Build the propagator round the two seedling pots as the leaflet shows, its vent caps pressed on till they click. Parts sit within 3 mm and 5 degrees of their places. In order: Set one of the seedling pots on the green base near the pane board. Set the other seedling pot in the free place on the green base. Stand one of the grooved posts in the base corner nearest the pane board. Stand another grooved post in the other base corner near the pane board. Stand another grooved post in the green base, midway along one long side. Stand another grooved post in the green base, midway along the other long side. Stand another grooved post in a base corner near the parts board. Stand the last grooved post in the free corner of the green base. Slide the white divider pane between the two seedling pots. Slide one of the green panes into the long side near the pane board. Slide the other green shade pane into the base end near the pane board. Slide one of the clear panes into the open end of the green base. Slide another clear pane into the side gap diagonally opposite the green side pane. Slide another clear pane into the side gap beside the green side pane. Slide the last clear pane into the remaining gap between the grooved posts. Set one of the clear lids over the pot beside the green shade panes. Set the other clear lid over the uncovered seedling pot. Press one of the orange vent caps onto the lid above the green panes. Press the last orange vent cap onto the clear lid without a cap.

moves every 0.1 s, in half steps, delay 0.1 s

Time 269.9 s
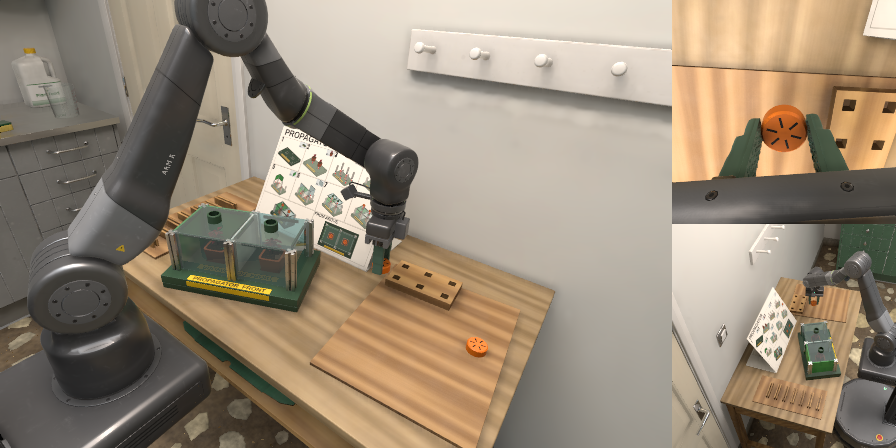C531 R530623416500600500540500592039e461506392

R496472501
R497490500
hold
hold
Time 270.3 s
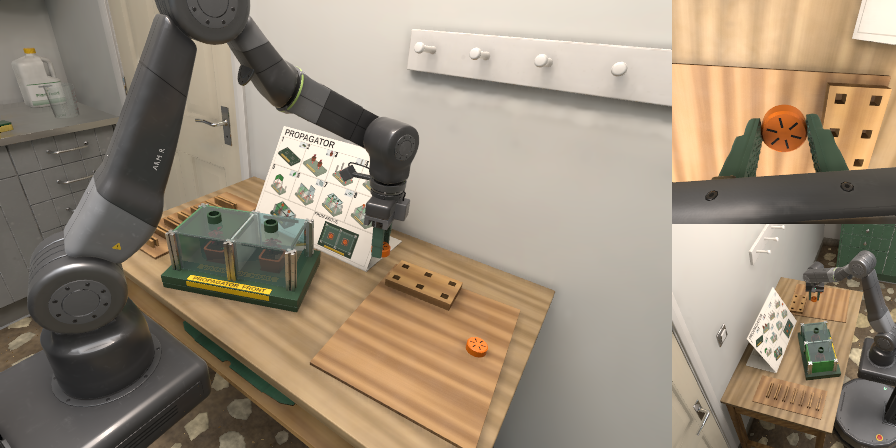C531 R529615417500600500540500592039e457503391

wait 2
R484480502500502500500
R466462508500504500500
R433458519500506500500
R401464530500508500500
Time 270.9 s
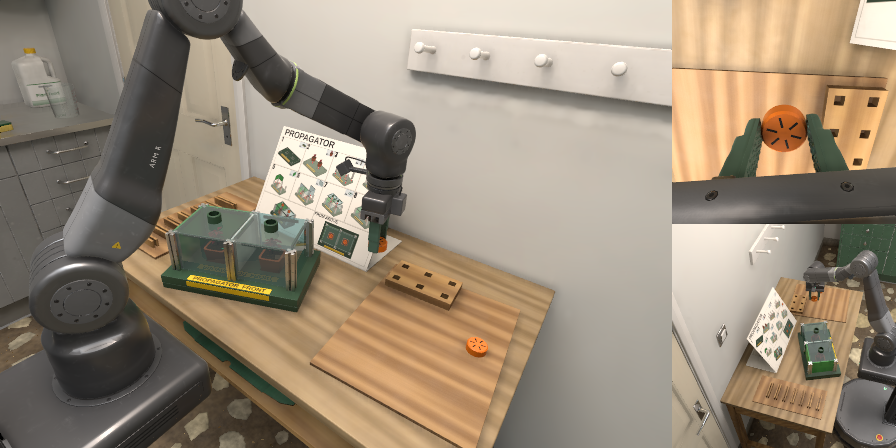C531 R526612417500600500542500591039e454501389

R382470534500512500500
R377478535500512500500
R375484536501512502500
R374486537501512502500
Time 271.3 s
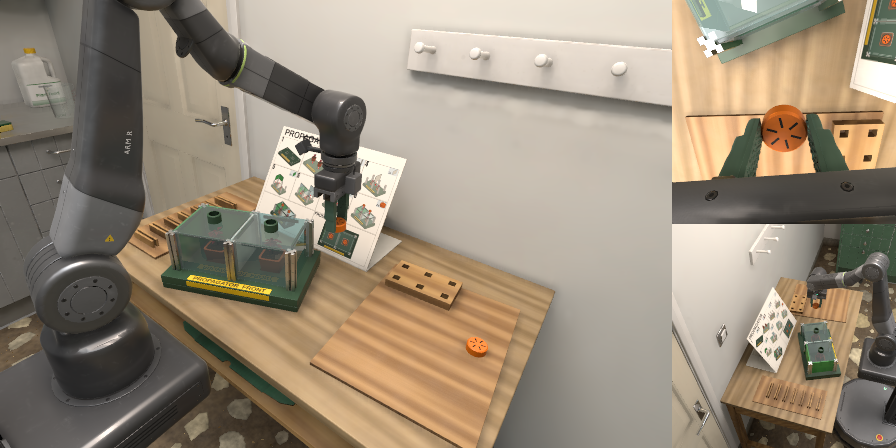C531 R502605425501600500549500587039e436494385

R374486537501512502500
R375488536501512502500
R375488536500512503500
R375488536500512503500
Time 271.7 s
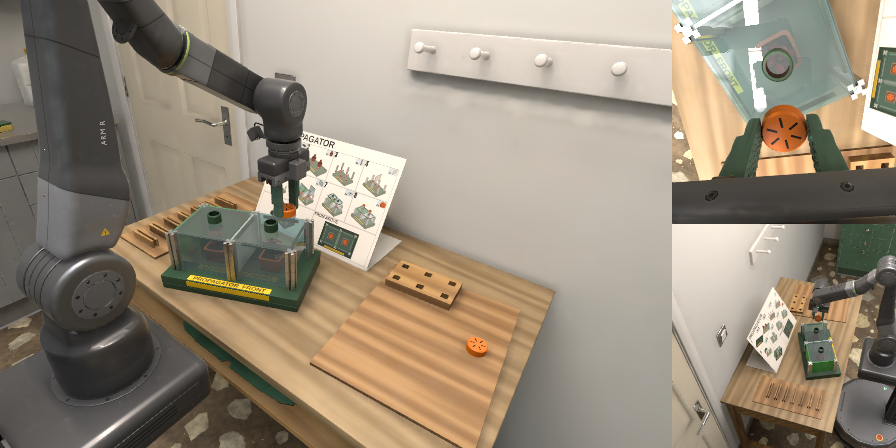C531 R475602433501600500556499583039e422490379

R374488537501512502500
R377492538501512502500
R384504535501512502500
R399518531501510502500
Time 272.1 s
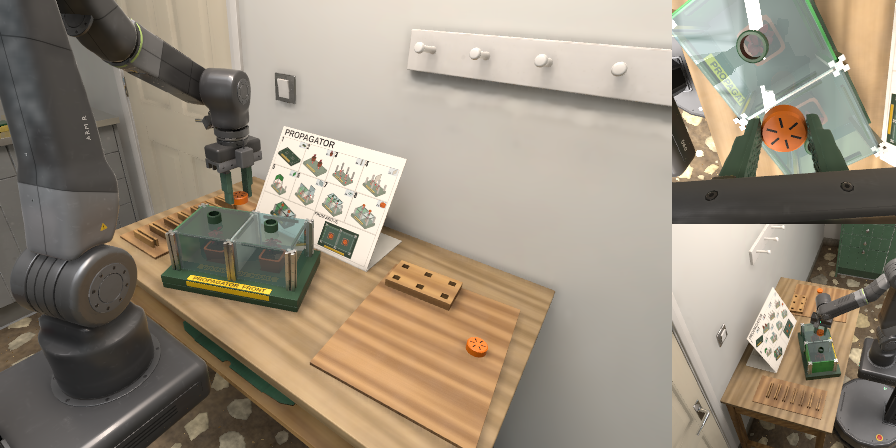C531 R447600441501600500564500577039e413488374

R440532519
R480540507
R500528500
hold
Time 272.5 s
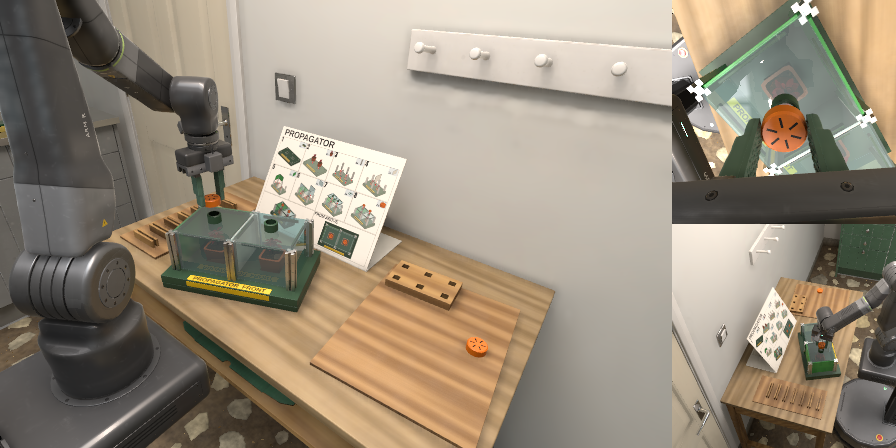C531 R433607446500600500567500574039e411489378

hold
hold
hold
hold
R503502500
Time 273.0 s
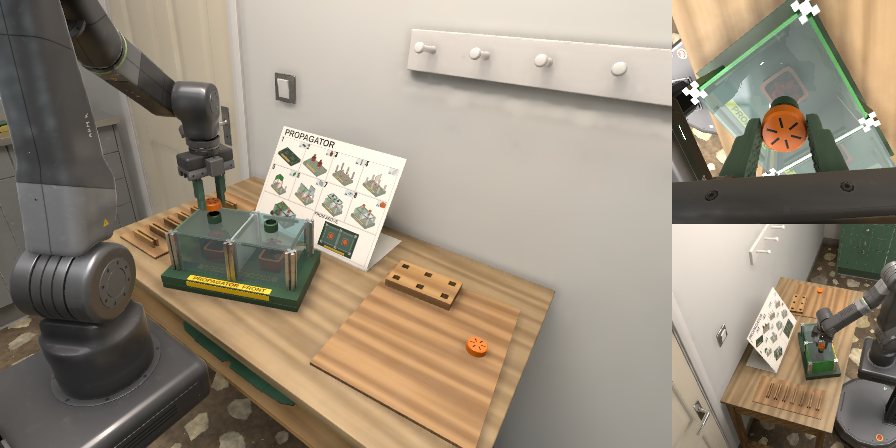C531 R433608446500600500567500574039e411489379

hold
R502500499
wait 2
R502502499
R500506500
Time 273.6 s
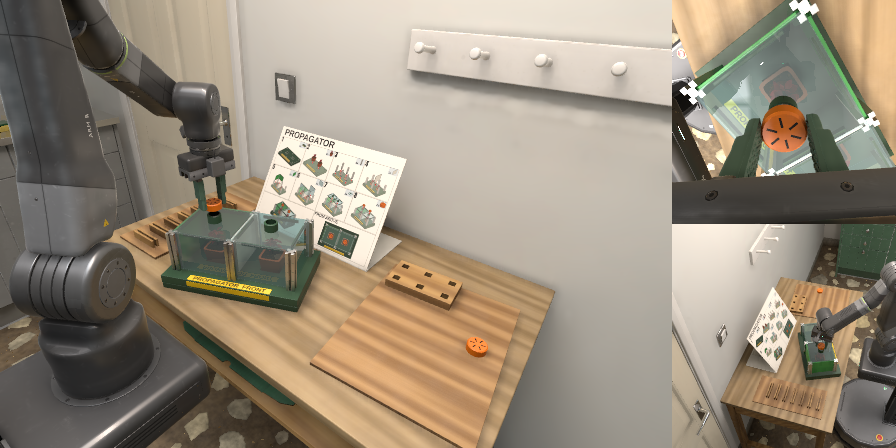C531 R434608446500600500567500574039e411489379

R499510498
R499512498
R500510500
R500510500
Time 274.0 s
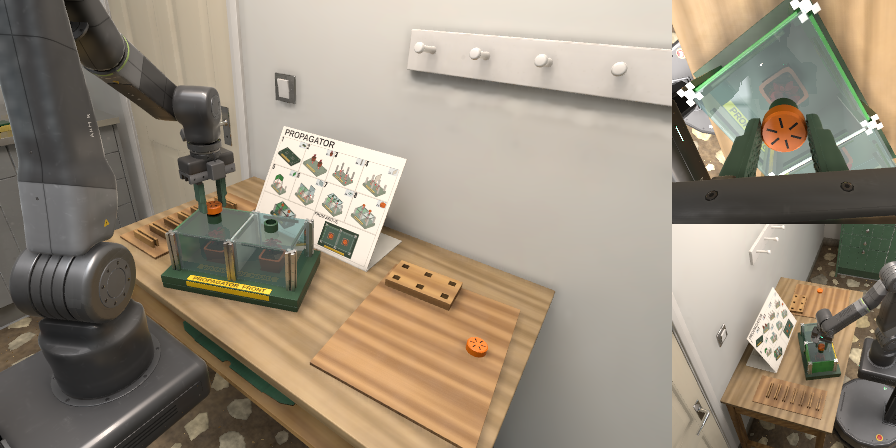C531 R434610446500600500567500574039e411489381

R500510497
R500510497
R502510499
R500510500
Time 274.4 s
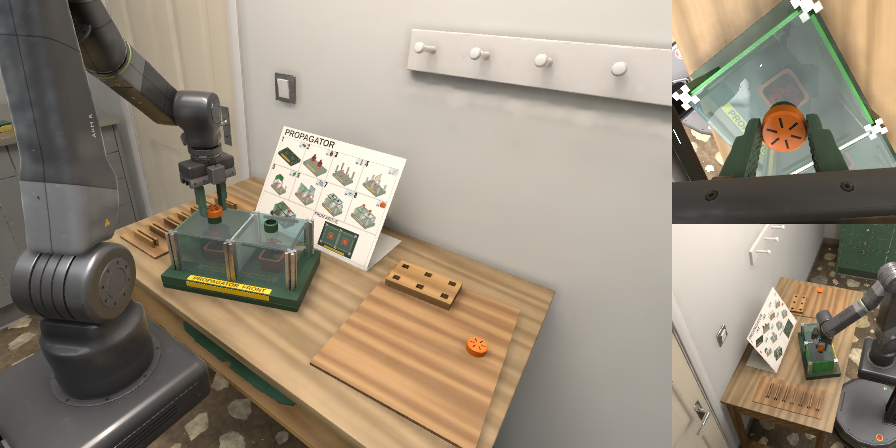C531 R434612446500600500567500574039e412490382

R499512498
R500512497
R502510499
R502514499
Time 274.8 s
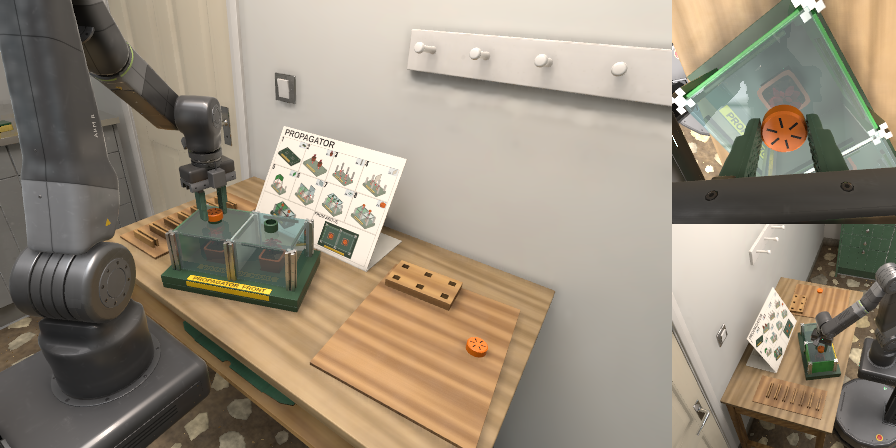C531 R434615446500600500567500574039e412490384

R502518499
R500522500
R500500500
hold
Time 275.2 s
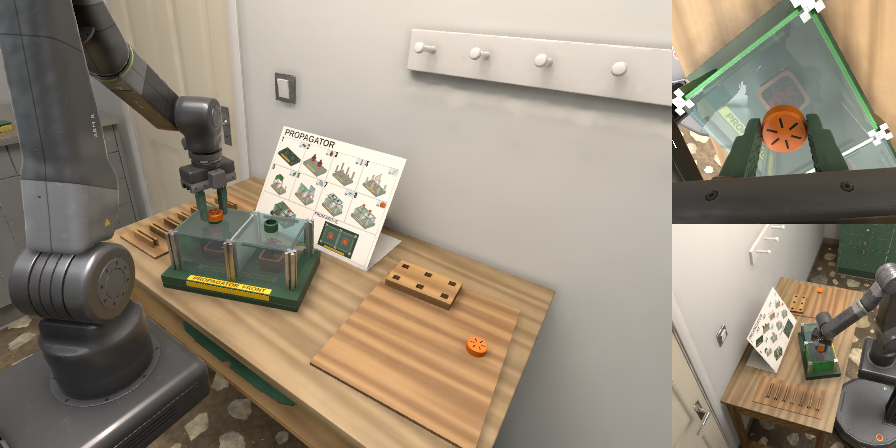C531 R434615446500600501567499574039e412490385

hold
hold
hold
hold
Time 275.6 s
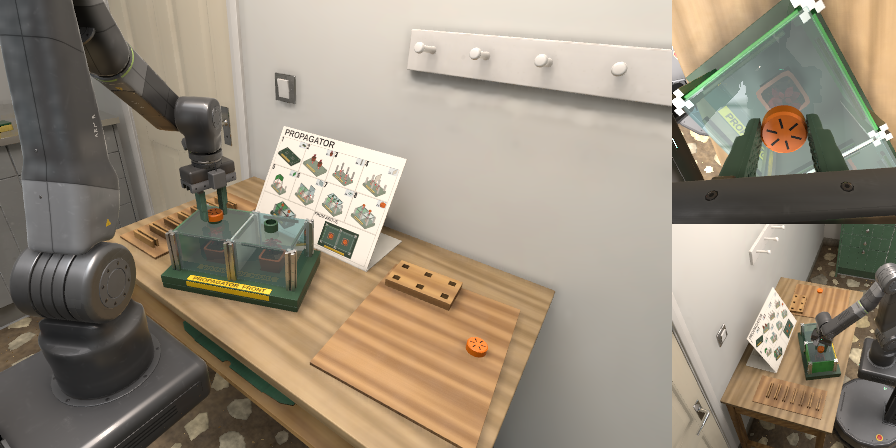C531 R434615446500600500567500574039e412490385

R500498497500500500525
hold
hold
hold
hold
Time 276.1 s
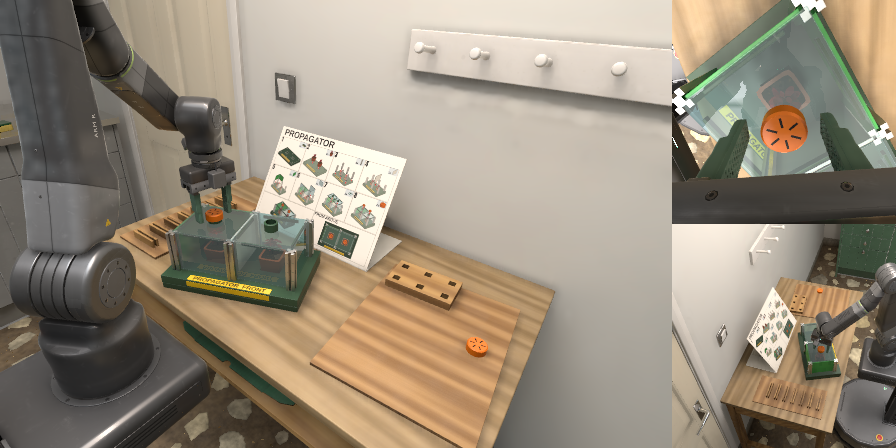C531 R434615446500600500567500574064e412490384

hold
R500492500
R500476500
R506460495500502500500
R519450489500504500500
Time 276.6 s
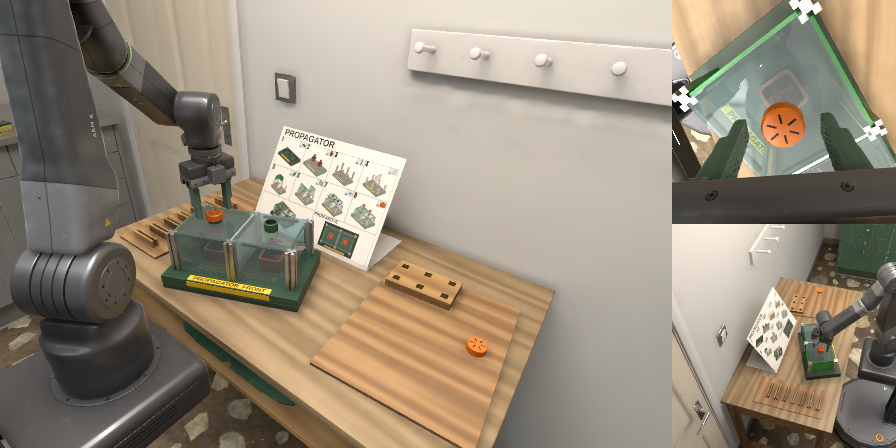C531 R434611446500600500567500574064e412490383

R542456479500506500500
R578482465498510501500
R607506454498514501500
R618518451500516500500
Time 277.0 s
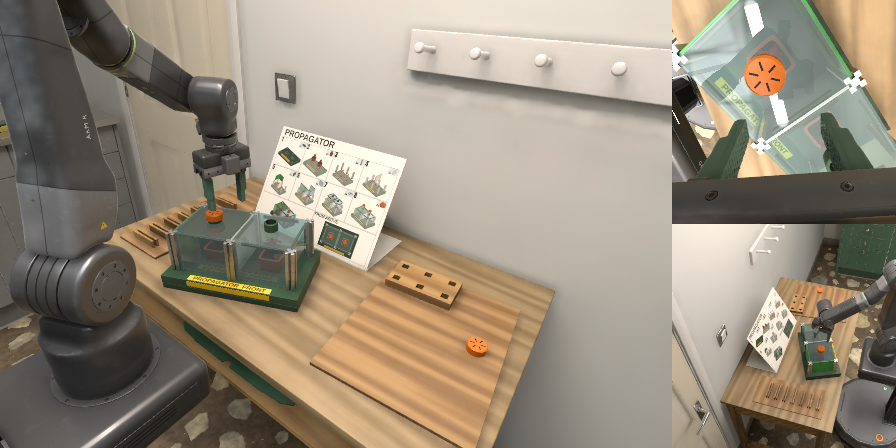C531 R447605440499600500572500570064e413488376

R617522450500518497500
R615522451499518498500
R616524448499516498500
R617524450499516498500
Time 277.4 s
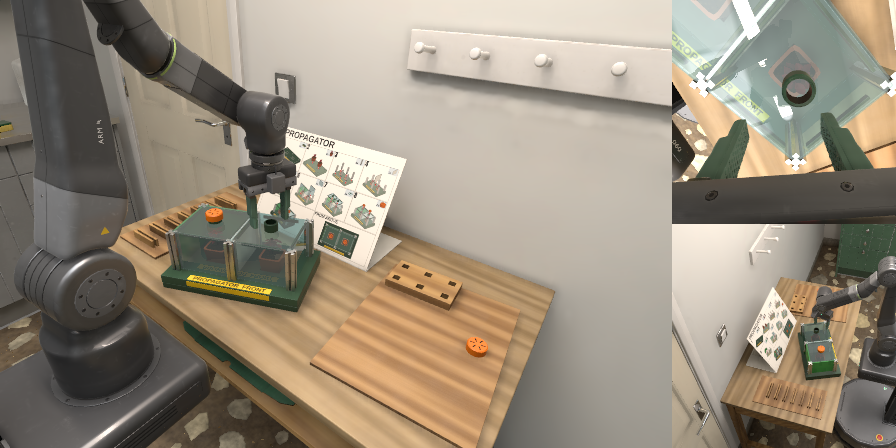C531 R472609429499600500580501560064e421490380

R617524450499516498500
R616524448499516498500
R616524448500516497500
R615524451500516497500
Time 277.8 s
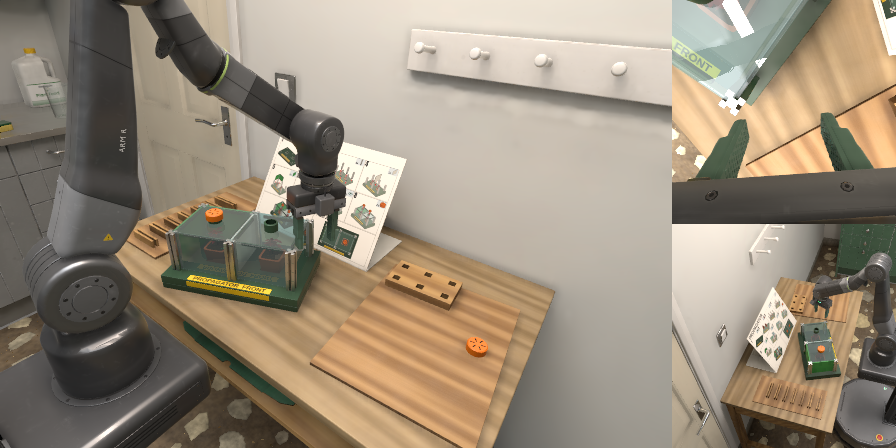C531 R497615418499600500587501549064e435493385

R615524451499516498500
R616522448499518498500
R616522448499518498500
R615524451499516498500
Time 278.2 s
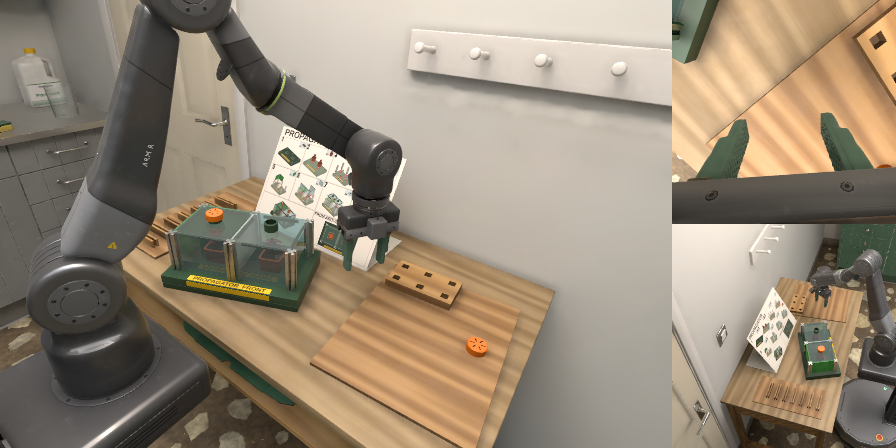C531 R523620407499600501593501537064e453500386

R615524451499516498500
R615524451499516498500
R612524450499516498500
R611524452500516497500
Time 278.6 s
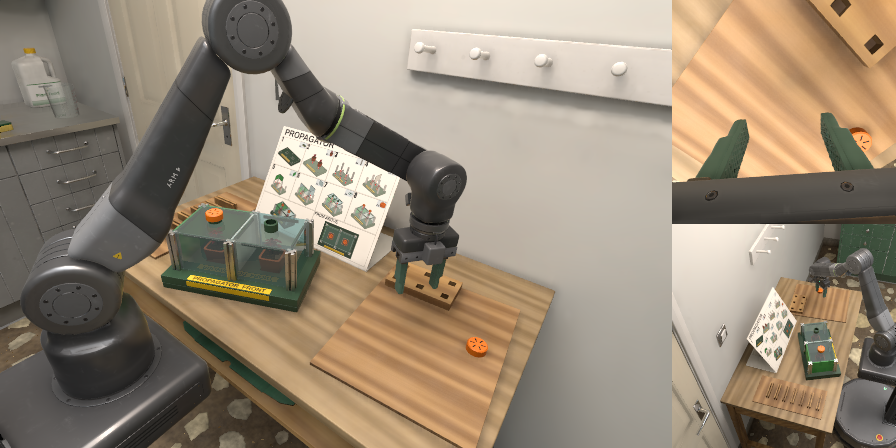C531 R549625396499600500597501526064e472511385

R609528453500516497500
R600538454499516498500
R582542463499512498500
R551540478500508497500
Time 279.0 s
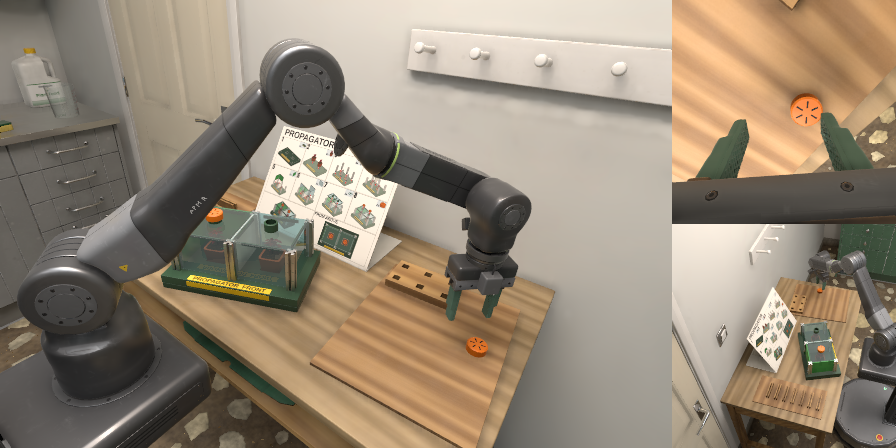C531 R572633386499600500599501514064e490526382

R523532491
R506516498
hold
R497498500500500500500
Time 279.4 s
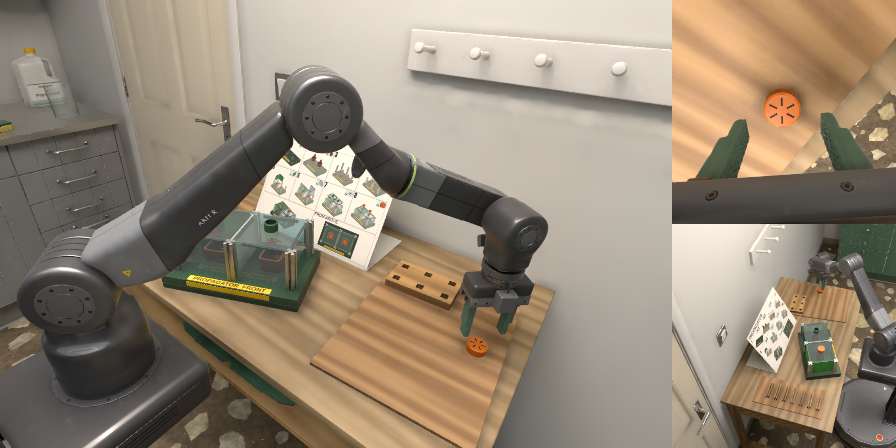C531 R577638383500600500599500512064e496534381

hold
hold
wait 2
R494496499
R493496500
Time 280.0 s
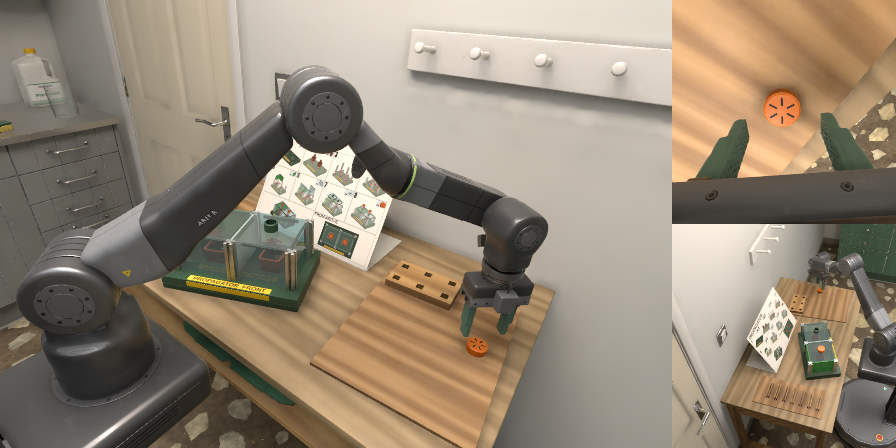C531 R577638383500600500599500512064e496534381

hold
hold
hold
R497520500
R497544500
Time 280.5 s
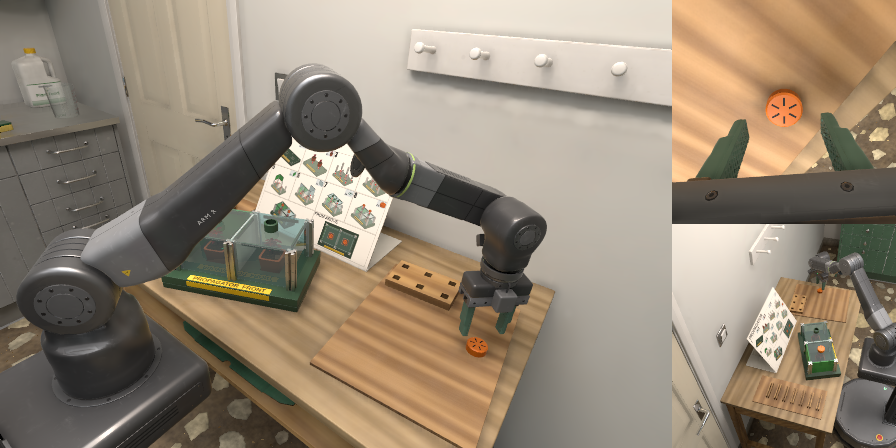C531 R577638384500600500599500512064e496534381

R497552500
R497544500
R497524500
R497506500
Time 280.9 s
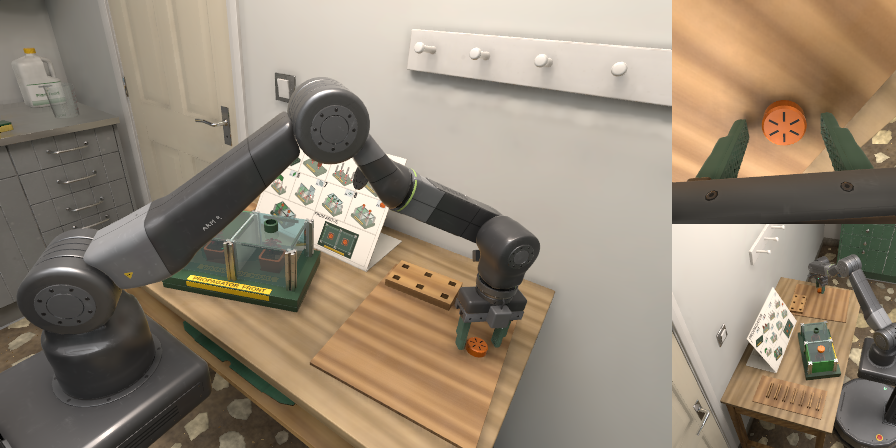C531 R577649384500600500599500512064e499539382

hold
R497498500500500500460
R498498501500500500460
R498498501500500500460
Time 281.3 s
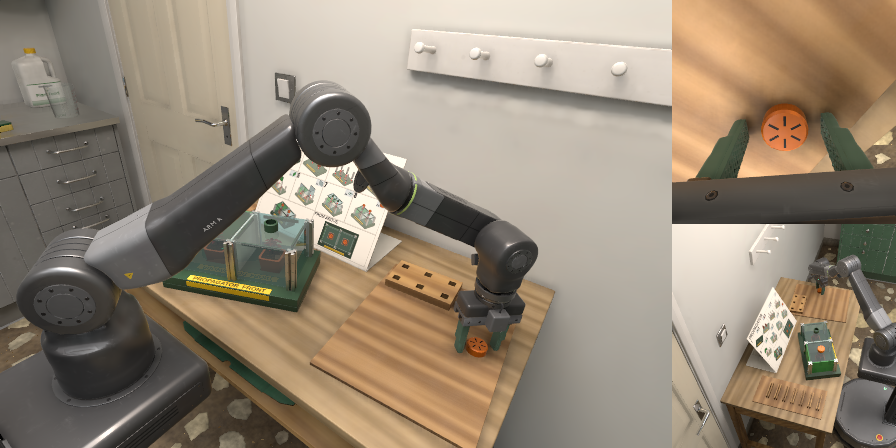C531 R577650384500600500599500512064e499539382

R497498500500500500460
R497498500500500500461
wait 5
R497482500
R497464500
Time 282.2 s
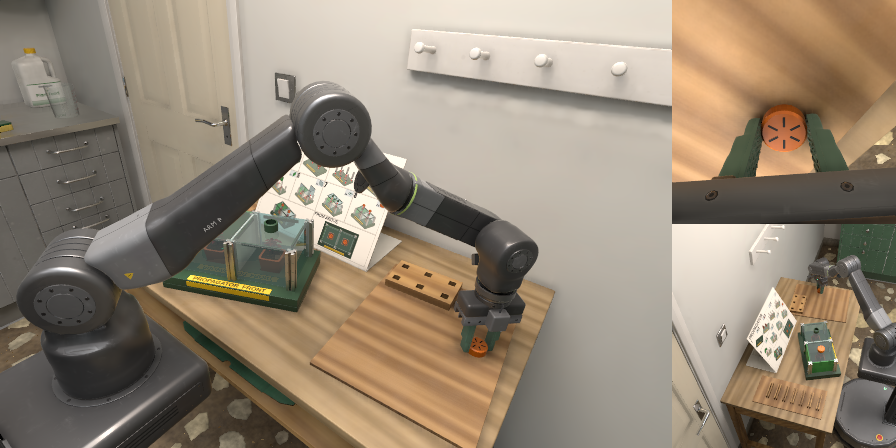C531 R577650384500600500599500512039e500539382

R491448501
R486442505
R485450506500502500500
R486466505
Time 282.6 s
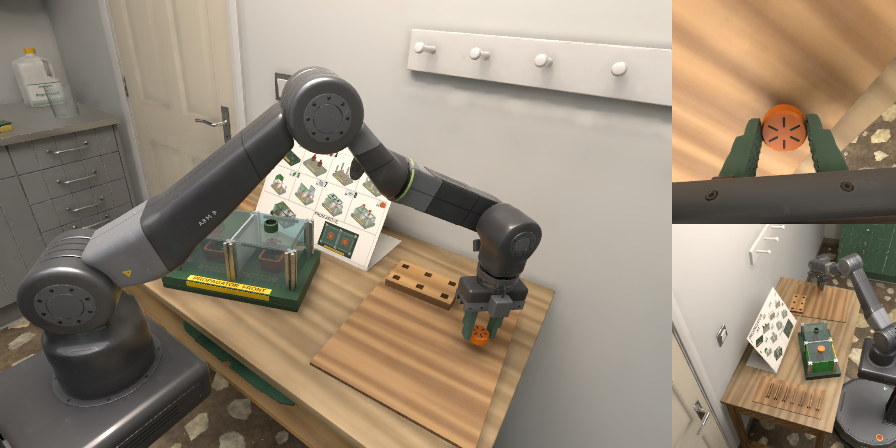C531 R576640384500600500599500512039e496534381

R492482503
hold
hold
hold
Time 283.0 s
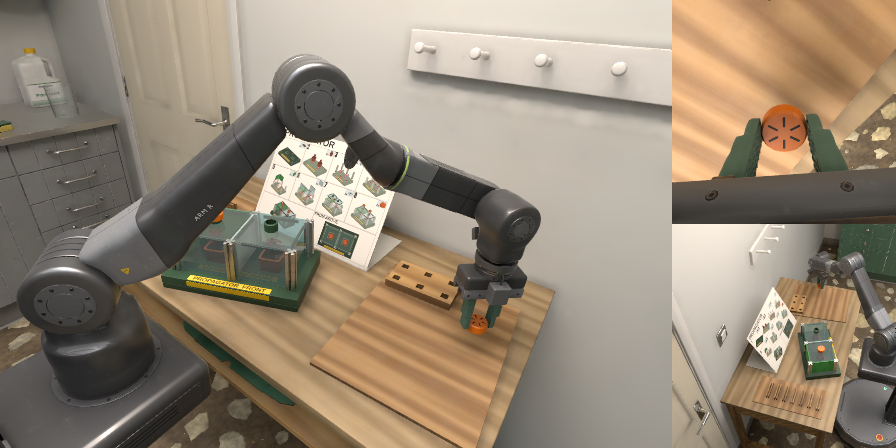C531 R574636385500600500599500511039e494531381

R488480504
R473460510499502498500
R444448526499506498500
R418448540500508500500
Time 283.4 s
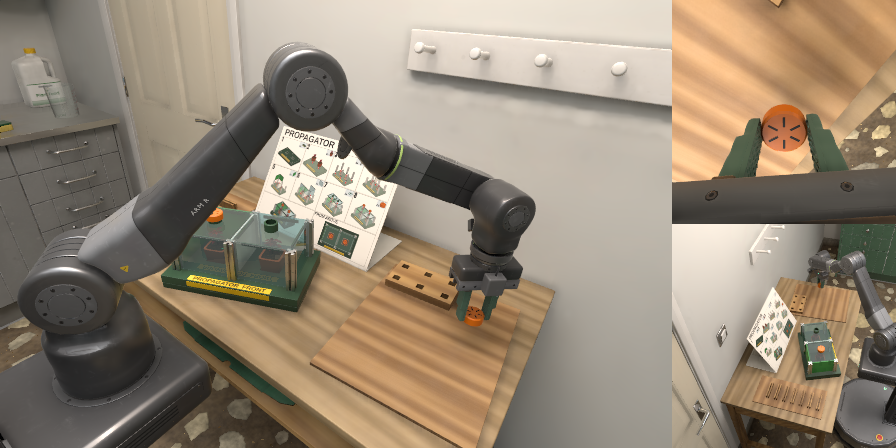C531 R570630387500600500600500510039e491527382

R399454549500508500500
R392460552501508502500
R390464553501510502500
R390468553501510502500
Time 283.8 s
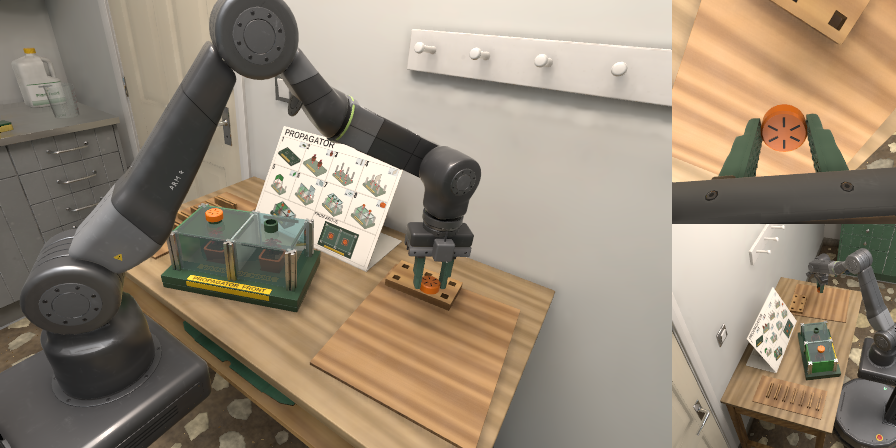C531 R549621398500600500600500503039e474512385

R390470553500510500500
R390468553500508500500
R388468554501508502500
R390468553501510502500
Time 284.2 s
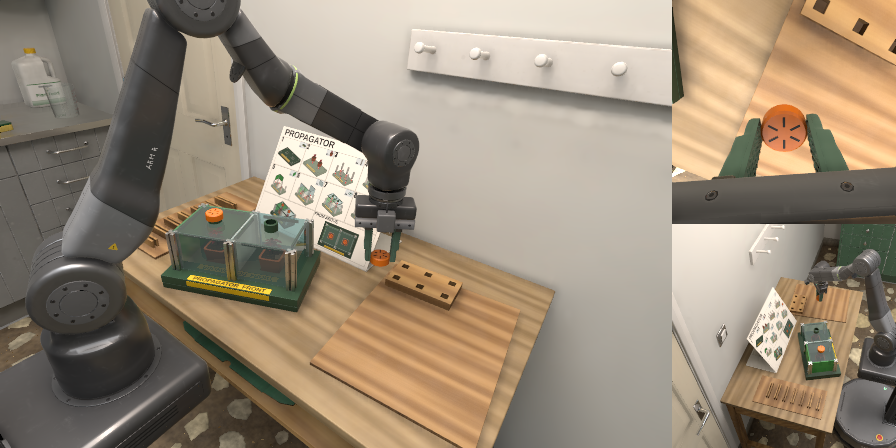C531 R525614410501600500600499496039e456501386

R390468553500510503500
R390468553500510503500
R391468554500510500500
R391468554500508500500
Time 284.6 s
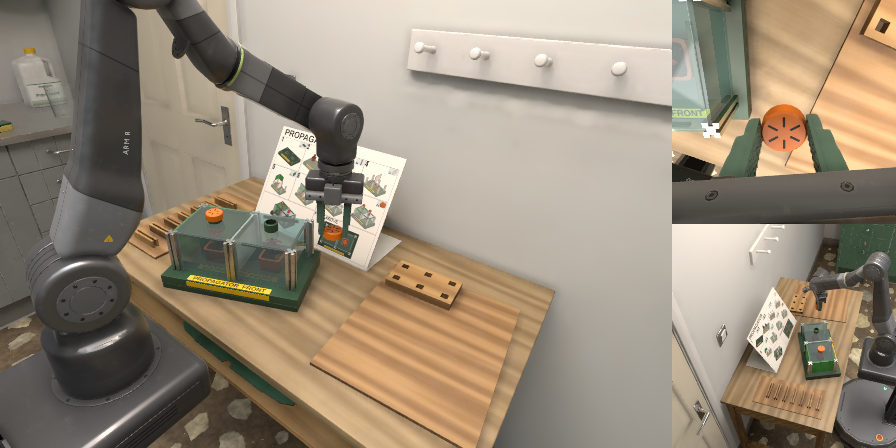C531 R501608422500600499599500488039e438494385

R388470554501508502500
R391474554501510502500
R400488550501510502500
R415506542501508502500
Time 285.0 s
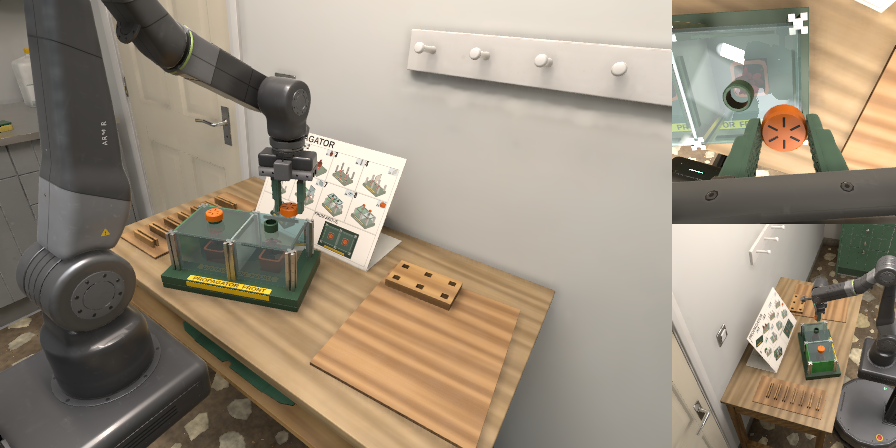C531 R477602434501600499598499481039e424490381

R450526527
R483536510
R500526503
R502508499
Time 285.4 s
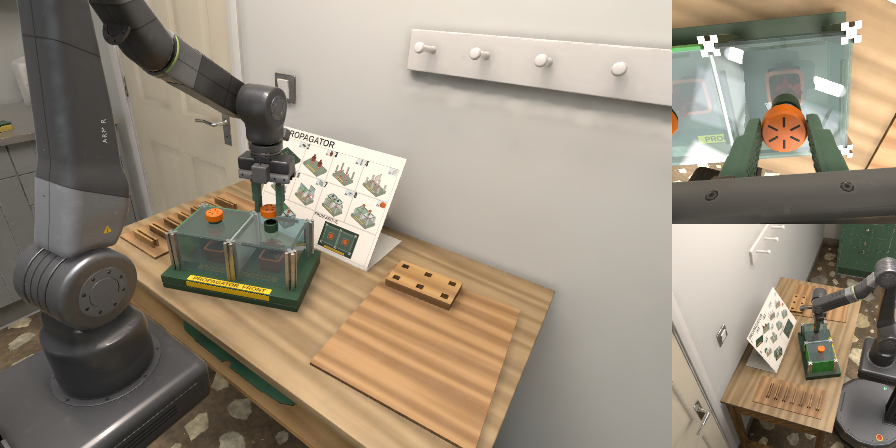C531 R468607438500600500598500479039e421490383

hold
hold
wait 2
R502500499
hold
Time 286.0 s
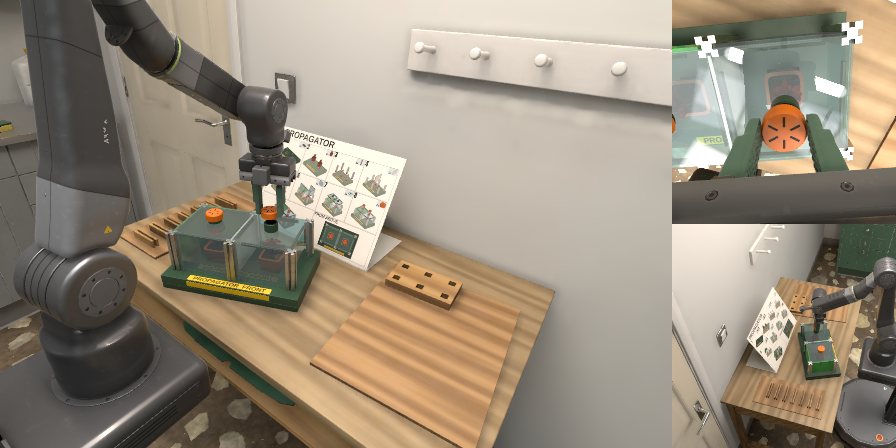C531 R468608438500600500598500479039e422490383

hold
hold
R499502498
R499508498
R500510500
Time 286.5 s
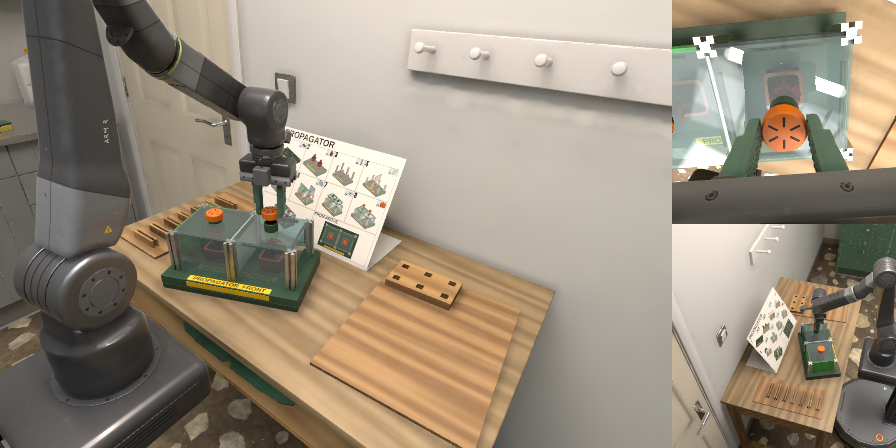C531 R468608438500600500598500479039e422491384

R500510500
R500510500
R500510500
R499510498
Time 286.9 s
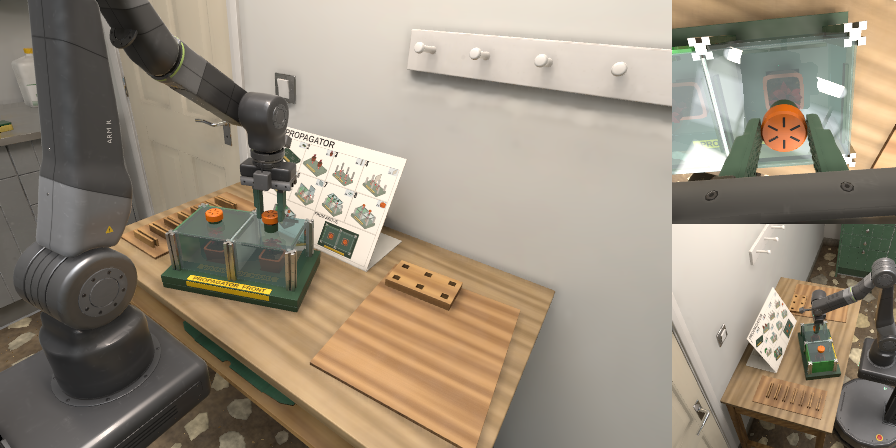C531 R468611438500600500598500479039e423491385

R500510497
R500510497
R500510500
R500510500
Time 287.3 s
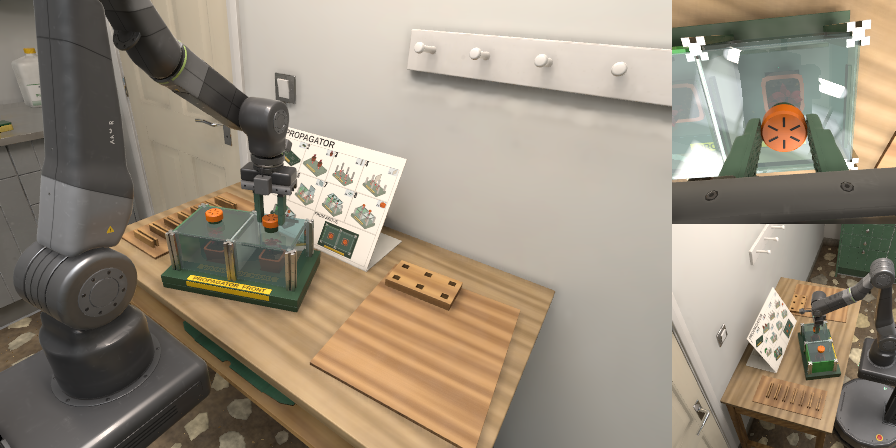C531 R468613438500600500598500479039e424492387

R499510498
R499510498
R499514498
R499518498
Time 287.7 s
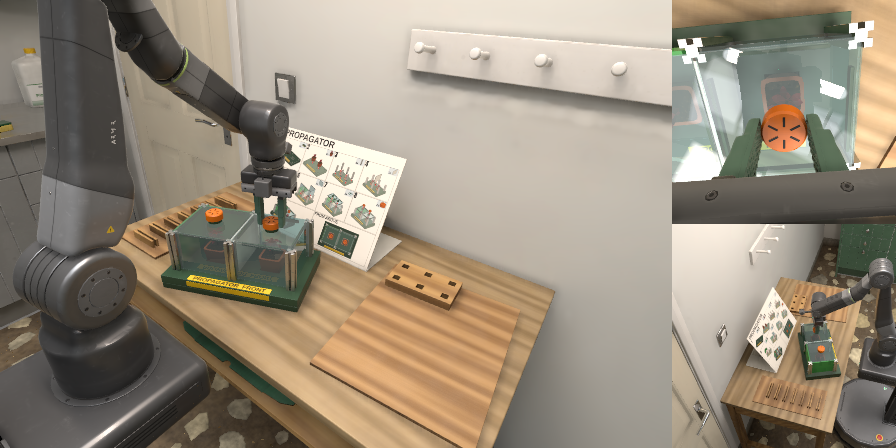C531 R468615438500600500598500479039e424492388

R500498500
hold
hold
hold
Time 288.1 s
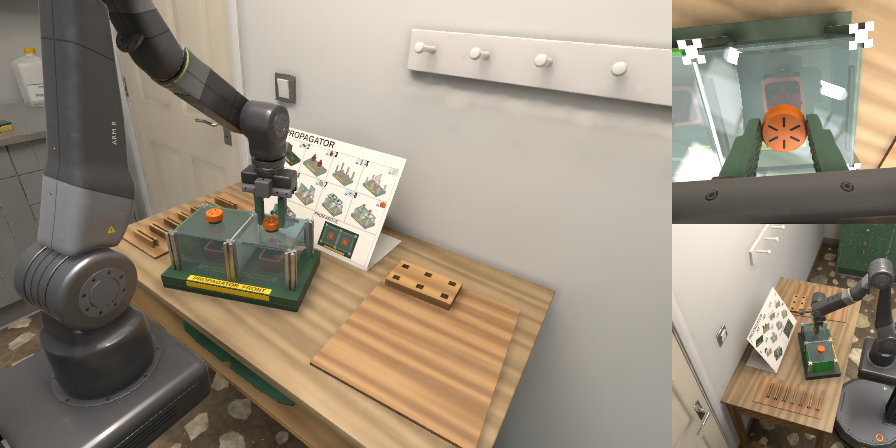C531 R468615439500600500598500479039e424492388

hold
hold
R499498498500500500538
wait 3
R499500498
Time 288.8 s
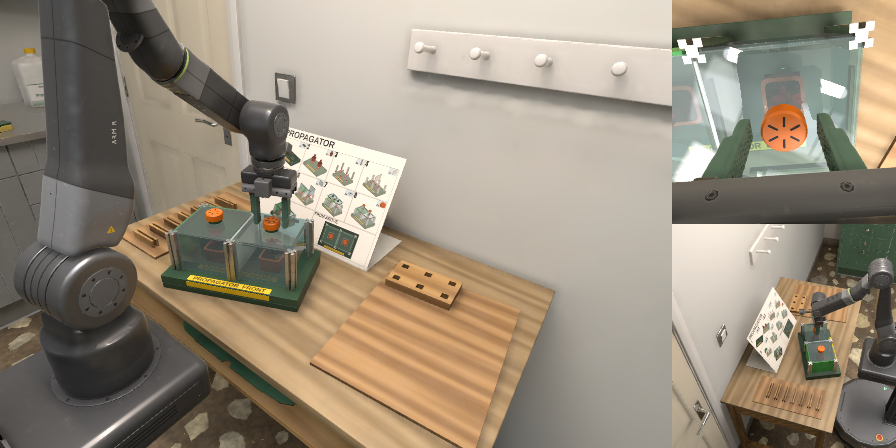C531 R468615438500600500598500479068e424492388

hold
R499496498
R499480498
R499462498
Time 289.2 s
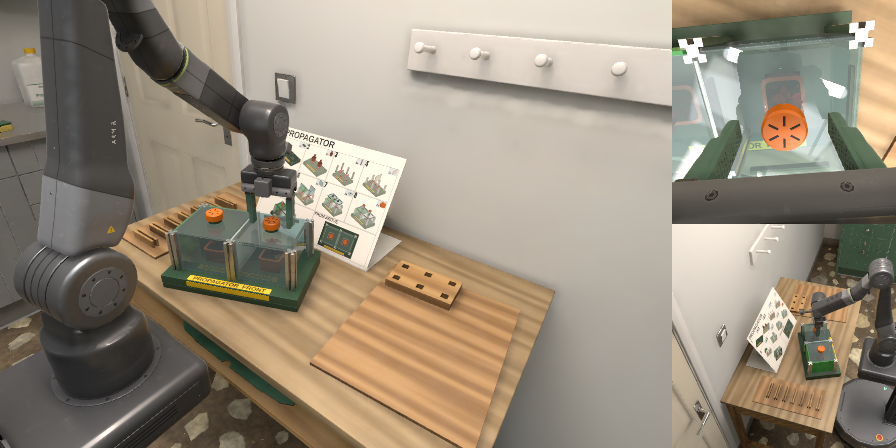C531 R468614438500600500598500479077e424492388

R499444498
R499428498500500500503
R498406497
R491390491500500500522
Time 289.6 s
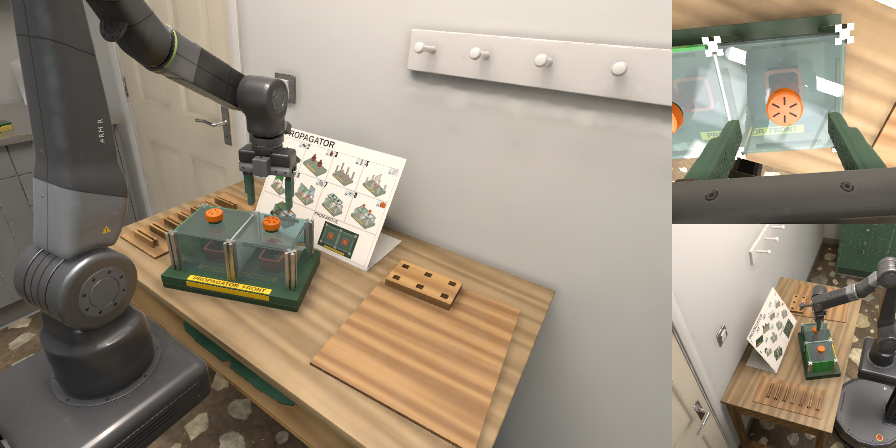C531 R468600438500600500598500479077e420490381

R471400477
R453424463500500500511
R452456461
R463484470
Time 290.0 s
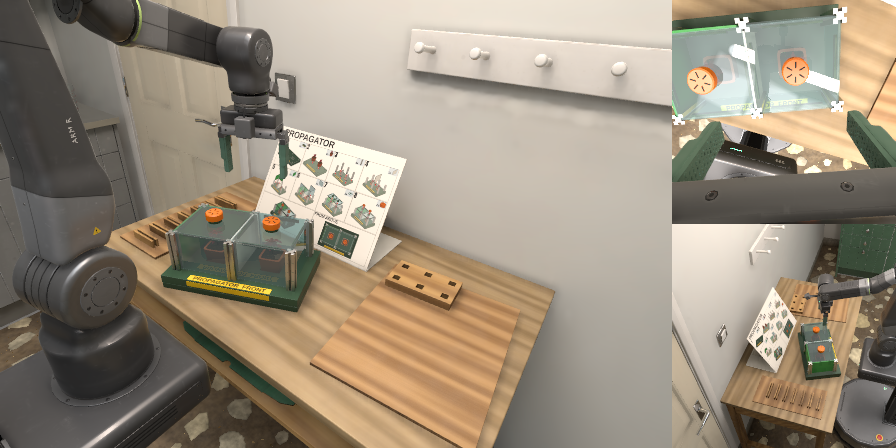C531 R461581433501600501598500479110e412487365

R481498484
hold
hold
hold
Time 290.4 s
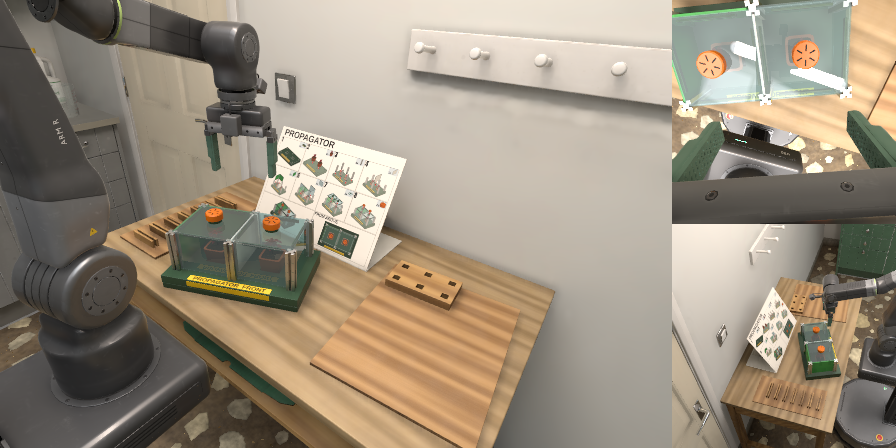C531 R457580430500600500598500479110e409487358

hold
hold
hold
hold
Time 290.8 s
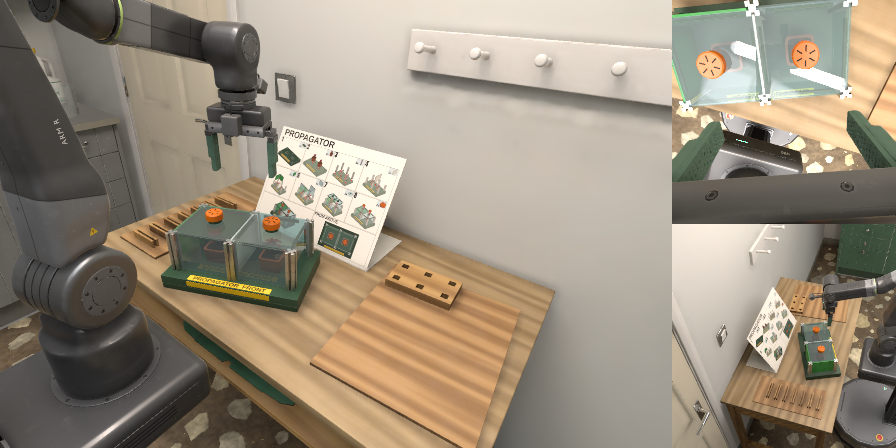C531 R457580430500600500598500479110e409487359

hold
hold
hold
hold
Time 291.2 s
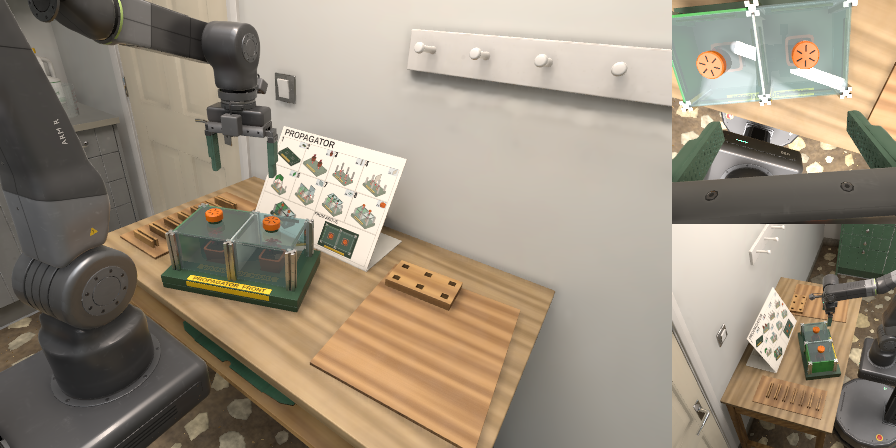C531 R457580430500600500598500479110e409487359

done
